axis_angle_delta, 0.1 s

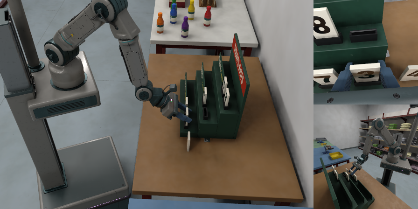R 491 -367 85, 75 -32 -58, -40 -92 0, 46. Base. Camera 38 -1204 1017, 26 69 -68, 94 -35 0

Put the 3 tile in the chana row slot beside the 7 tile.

position: 0.0 0.0 -0.7; gripper: 3.9
